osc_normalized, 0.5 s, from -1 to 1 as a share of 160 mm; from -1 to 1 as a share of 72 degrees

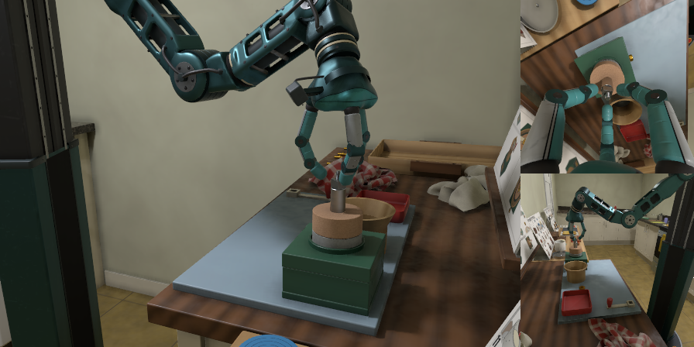R 508 -325 206, 1 1 -100, -24 97 0, 34, tips 0 -25 152, 22 13 152, -22 13 152. Base. Camera 411 -966 380, -3 96 -27, 100 2 -2

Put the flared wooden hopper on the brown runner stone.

[-0.003, 0.001, 0.115, 0.000, 0.000, 0.000, 0.54, 0.000, 0.000, 0.000, 0.000, 0.000, 0.000, 0.000, 0.000, 0.000, 0.000, 0.000, 0.000]
